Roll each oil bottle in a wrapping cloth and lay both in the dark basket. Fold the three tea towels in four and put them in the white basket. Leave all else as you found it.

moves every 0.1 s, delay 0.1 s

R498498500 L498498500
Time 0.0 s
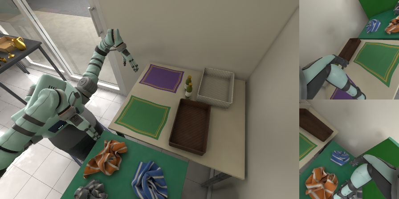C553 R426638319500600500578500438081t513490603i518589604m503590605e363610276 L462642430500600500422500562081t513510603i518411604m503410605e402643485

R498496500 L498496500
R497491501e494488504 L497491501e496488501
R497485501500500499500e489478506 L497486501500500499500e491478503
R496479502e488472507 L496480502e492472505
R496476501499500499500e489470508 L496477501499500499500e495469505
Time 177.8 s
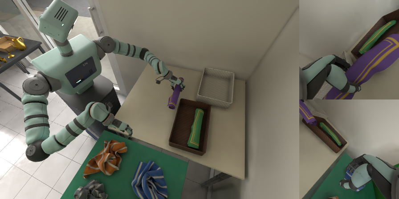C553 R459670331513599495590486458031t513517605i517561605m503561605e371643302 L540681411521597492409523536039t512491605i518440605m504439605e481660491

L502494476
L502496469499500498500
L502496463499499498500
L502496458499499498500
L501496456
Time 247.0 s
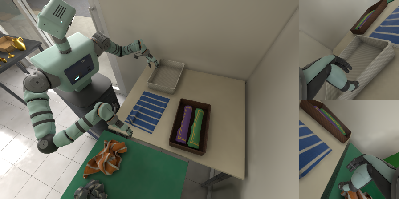C553 R455687340505600497583495445043t512512605i518567605m503567605e371653313 L498680475506600498409506542033t513482604i518437605m503437605e427674529

R499499517500498500500 L500488477500512500500m500499501
R499499517500498500500 L501494472500513500500
R499499517500498500500 L502494467500513500500
R499500517500498500500 L502495462500513501500e531497484
R498500518500498500500 L502495459500513501500e532499479
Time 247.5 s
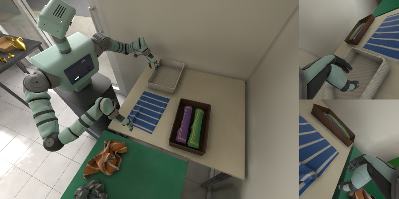C553 R455687349505600497585495448043t512512605i518567605m503567605e375656316 L499674461505600497420506559034t513484604i518438606m503437606e441669527

R498499517500498500500 L502496456499514500500e533499475
R498500516 L502496454499514500500e532500472
R499500514501498500500 L502496454499513500500e530500468
R498500513 L501497454499513500500e527501465
R497501512500498500500 L500498454500514500500e524502464
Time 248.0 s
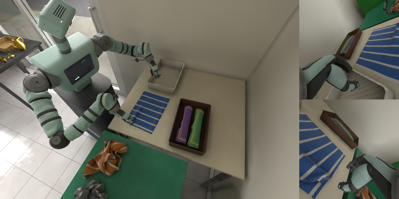C553 R456688358505600497587495451043t512512605i518567605m503567605e379658320 L500672437503600497437505577034t513484604i518438606m503437606e459668514

R498500510500498500500 L499498455500514500500e521502463
R498500507 L497498456499514500500e517503462
R498501506500499500500 L496500455499515500500e514503461
R498500506 L496503453499515500500e511503459
R497500505 L495505452500515500500e508503456
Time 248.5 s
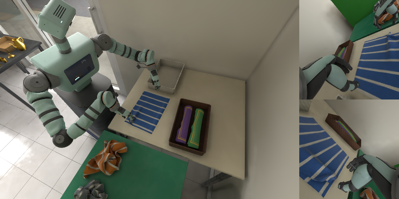C553 R455689363504600497588495454043t512512605i518567605m503567605e381659322 L500673413502600497460504591034t513484604i518438606m503437606e470668494

R497501505500499500500 L494507451500515500500e506503455
R498501505 L494508450499515500500e503502454
R498501505 L493510449499515500500
R498501504500499500500 L493511451500515499500
R498502504 L492512454500515499500
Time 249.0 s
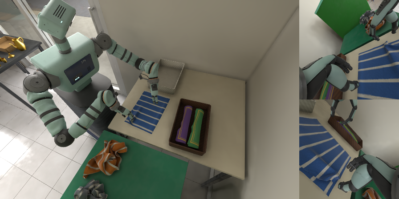C553 R454691366504600497589495455043t512512605i518567605m503567605e382661323 L497678386500600497487503599034t513484604i518438606m503437606e473669470

R498502503 L492513456499515500500
R498501503 L493514460499515500500
R499501503500499500500 L492515465500515500500
R499502502 L492515471500515500500
R499502501 L492515476499514499500
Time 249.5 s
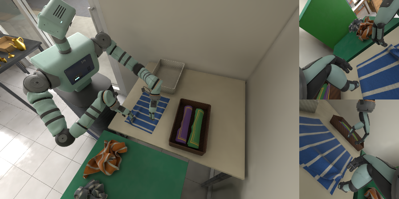C553 R454692368504600497590495456043t512512605i518567605m503567605e382662324 L494686363499600498516502599034t513484604i518438606m503437606e471664449

R499503501 L493515482499510499500
R499504501 L493516486500506500500
R499504501 L494518490500505500500
R499504501 L496518493499504499500
L497510497
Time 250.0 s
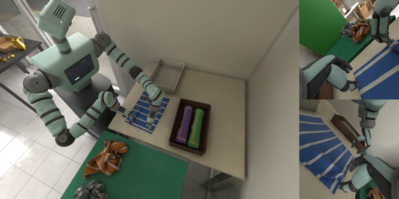C553 R454695368504600497590495456043t512512605i518567605m503567605e381663324 L491696353499600499534502594034t513484604i518438606m503437606e468661439

L498502500500501500500
hold
hold
R499503500 L499500501
R499507500 L499503501
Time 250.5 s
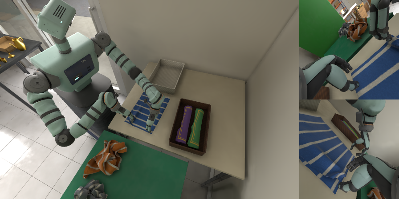C553 R454696368504600497590495456043t512512605i518567605m503567605e381663324 L490699352499600498536502593034t513484604i518438606m503437606e467662437

R499508501 L499505501
R499508501 L499505501
R499508501 L499505501
R499508501 L499505501
R499508501 L499505501
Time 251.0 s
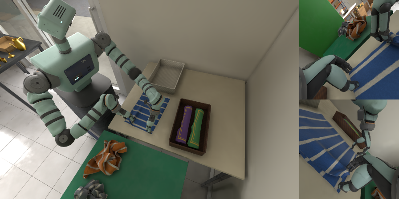C553 R454701368504600497590495456043t512512605i518567605m503567605e379665325 L490702352499600498536502593034t513484604i518438606m503437606e466662437

R500507501 L499504502
R500504500 L499502502
hold
L499500501
hold
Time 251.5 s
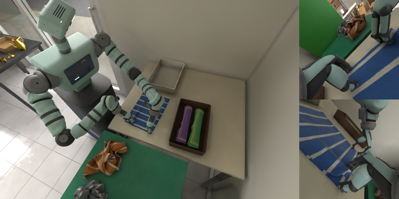C553 R454704368504600498590495456043t512512605i518567605m503567605e379666326 L490704352499600498536502593034t513484604i518438606m503437606e465663437

Rt501500500 Lt500501500
Rt501504500i500497500m500497500 Lt500497501i500504500m500503500
Rt500506500i500495500m500495500 Lt500495501i500506500m500506500
R500500500m500495500 L500500502t500495500i500506500
R501500500i500495500m500495500 Lt500494500i500506500m500506500
R501500499t500504500i500495500m500495500 L500500502t500493500i500506500m500506500
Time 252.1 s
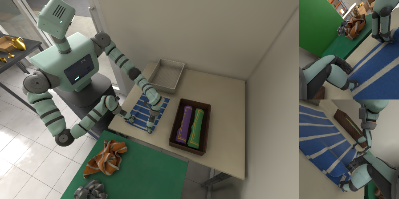C553 R454704368504600498590495456036t512515605i517563605m503563605e379666326 L490704352499600498536502593027t512481605i518442606m503442606e465663437

R501500499t501504500i500495500m500495500e501496497 L500500503i500507500m500506500
Rt501504500i500495500m500495500 Lt500493499i500507499m500506499
R501500500t501505500i500495500m500494500 L500501502t500492499i500507499m500506499
R501500500t500505500i500495500m500494500 L500500502i500507500m500505500
R501500500t500505500i500495500m500494500 L500500502t500494500m500505500
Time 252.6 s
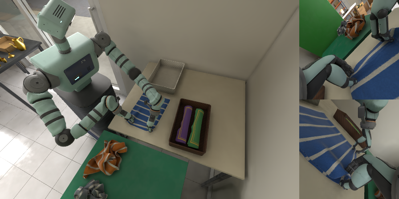C553 R455704368504600498590495456025t512519605i517556605m503556606e380665325 L490704353499600498536502593012t512475605i518451605m503450605e465663438

R501500500t500505500i500495500m500494500 L500500502t500495500i500507499m500505500
Rt500505500i500494500m500493499 L500500503t500494500i500508498m500505500
R500500500t500505500i500494500m500493499 L500500503t500493500m500505500
R500500500t500506500i500494500m500493499 L500500503t500495499i499506498m500506499
R500500500t500506499i500493499m500493499 Lt500496499i499504499m500505499
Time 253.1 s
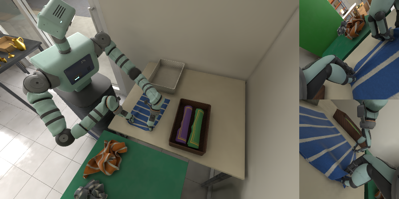C553 R456704367504600497590495456012t512525605i517549606m503549606e380665325 L490704353499600498536502593001t513469606i519456606m503456606e466663438

R500500500t501506500i500493499m500498499 L501501502t501487496i498509497m501505498
R500500500t501506500i500493499 L501501503t502479492i498514494m501506496
Rt501506500i500494499 Lt503474489i498517492m501508495
Rt500508499
Rt501510496i499493497m501496498 L500500501
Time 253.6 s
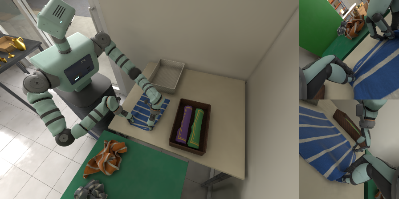C553 R456704367504600497590495456003t512529606i518542606m503548606e380664325 L490704354499600498536502593000t512468605i516457606m504457606e466664439

Rt503525489i498483492m501491495
R499499501t505536479i496475486m501486493 L500499501
R499494501t506539475i496472483m501485492 L500495502
R499489502t507539476 L500489503
R499486503t507538476 L500485503
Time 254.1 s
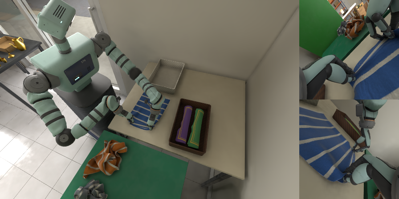C553 R456703367504600498590495456000t510532604i518541605m502546605e380664325 L491703354499600498536502593000t512468605i517457606m504457606e466664439

R499484504 L501484503
R498484503t509538476m504486493 L501485502
R498486503 L501486502
R498491502 L501490502
hold
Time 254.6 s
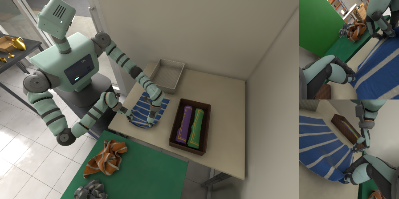C553 R456696368505600497590495456000t509533604i518540605m501547605e382663325 L491696355499600498536502593000t512468605i517457606m504457606e468663440

hold
hold
R501491507500499500500 L503490506500499499500
R504483513 L505482513
R504478515500498500500e516492505 L507478516499498500500e505499509
R504477515e516490505 L507477516
